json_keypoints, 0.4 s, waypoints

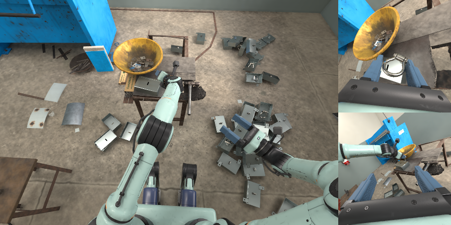R 321 -230 262, 69 72 -7, 67 -67 -32, 94. L 647 73 155, 74 35 -58, -10 -79 -60, 56. Camera 68 3 823, 46 2 -89, 5 -100 0
{"right": {"points": [238.2, -316.7, 270.8, 282.9, -192.0, 281.0, 359.0, -268.4, 244.0]}, "left": {"points": [558.0, 31.5, 224.6, 642.6, 43.0, 132.2, 650.4, 102.9, 177.8]}}

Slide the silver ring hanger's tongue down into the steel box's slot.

{"right": {"points": [238.1, -316.7, 270.9, 282.8, -192.0, 281.0, 359.0, -268.4, 244.1]}, "left": {"points": [565.5, 79.1, 250.4, 632.1, 103.8, 148.2, 663.6, 134.8, 197.7]}}
